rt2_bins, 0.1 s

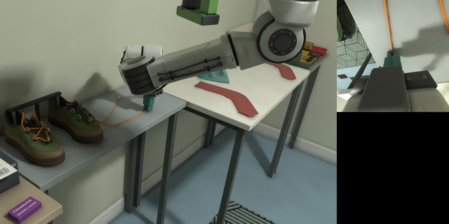R 827 37 17, 0 0 -100, 94 33 0, 5. Camera -203 718 664, 70 -54 -47, -56 -82 10

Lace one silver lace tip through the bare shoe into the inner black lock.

0 130 137 134 128 126 130 255
